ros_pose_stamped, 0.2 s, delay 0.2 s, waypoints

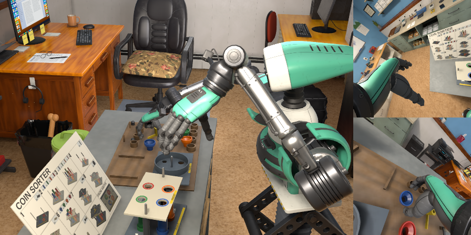R 477 -422 71, -1 0 -100, 92 -38 -1, 61, tips 15 9 124, 24 85 125, 6 85 125, -10 40 66, -21 39 60. L 424 331 481, 0 -1 -100, -96 -26 0, 96, tips 15 12 123, 21 -106 124, 4 -106 125, -13 -107 122, -28 -104 102. Base. Camera 548 1185 977, -10 -89 -45, -99 11 1
right_pose: {position: {x: 0.4765, y: -0.4218, z: 0.0714}, orientation: {x: -0.831, y: -0.556, z: 0.002, w: 0.002}}
right_gripper: {position: 0.0612}
right_thumb: {thumb_x: 0.0150, thumb_y: 0.0087, thumb_z: 0.1244}
right_index: {index_x: 0.0235, index_y: 0.0846, index_z: 0.1253}
right_middle: {middle_x: 0.0063, middle_y: 0.0852, middle_z: 0.1254}
right_ring: {ring_x: -0.0100, ring_y: 0.0399, ring_z: 0.0665}
right_little: {little_x: -0.0215, little_y: 0.0391, little_z: 0.0597}
left_pose: {position: {x: 0.4243, y: 0.3307, z: 0.4806}, orientation: {x: 0.795, y: -0.607, z: 0.003, w: 0.002}}
left_gripper: {position: 0.0960}
left_thumb: {thumb_x: 0.0151, thumb_y: 0.0120, thumb_z: 0.1231}
left_index: {index_x: 0.0211, index_y: -0.1057, index_z: 0.1242}
left_middle: {middle_x: 0.0040, middle_y: -0.1062, middle_z: 0.1253}
left_ring: {ring_x: -0.0125, ring_y: -0.1069, ring_z: 0.1215}
left_little: {little_x: -0.0281, little_y: -0.1044, little_z: 0.1022}
base: {forward: 0.0000, left: 0.0000, turn_left: 0.000}

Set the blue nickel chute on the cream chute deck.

right_pose: {position: {x: 0.4765, y: -0.4218, z: 0.0474}, orientation: {x: -0.831, y: -0.556, z: 0.002, w: 0.003}}
right_thumb: {thumb_x: 0.0150, thumb_y: 0.0086, thumb_z: 0.1240}
right_index: {index_x: 0.0236, index_y: 0.0846, index_z: 0.1253}
right_middle: {middle_x: 0.0063, middle_y: 0.0857, middle_z: 0.1255}
right_ring: {ring_x: -0.0101, ring_y: 0.0398, ring_z: 0.0661}
right_little: {little_x: -0.0211, little_y: 0.0383, little_z: 0.0598}
left_pose: {position: {x: 0.4247, y: 0.3315, z: 0.4802}, orientation: {x: 0.794, y: -0.608, z: 0.002, w: 0.002}}
base: {forward: 0.0004, left: -0.0006, turn_left: 0.001}
